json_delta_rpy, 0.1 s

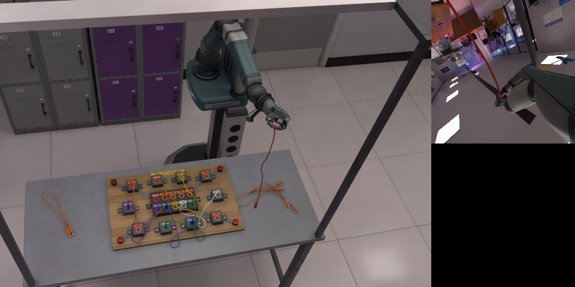R 32 738 663, 52 76 39, -83 56 0, 1, tips 13 36 124, 16 59 125, 7 44 65. Base. Camera 619 1688 1846, -24 -59 -77, -96 25 10

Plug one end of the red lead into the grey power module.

{"arm": {"grip": 0.00}}
